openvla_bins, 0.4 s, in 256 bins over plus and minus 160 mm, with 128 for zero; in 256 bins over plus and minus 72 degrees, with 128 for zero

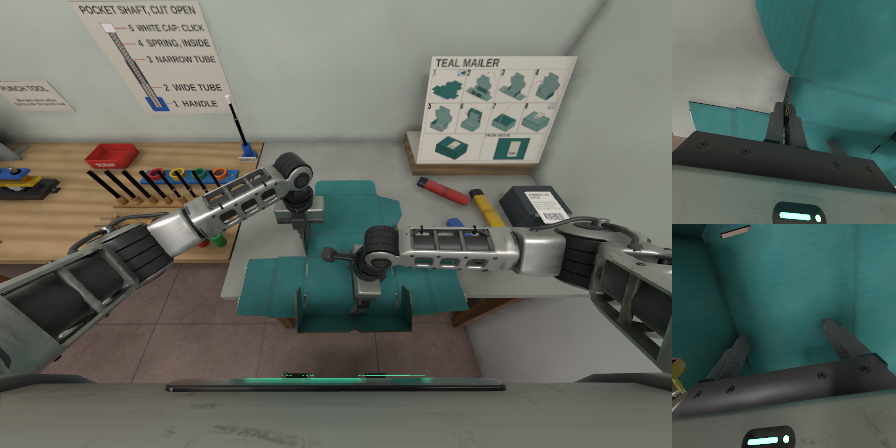R 44 158 560, -17 57 80, -4 -82 57, 102. L -84 27 607, 0 62 78, 100 -2 1, 4. Base. Head 0 55. Camera 1325, 0 -57 -82

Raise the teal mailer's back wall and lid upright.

128 128 128 128 128 128 236 128 128 128 127 128 128 3 128 128 128 128 128
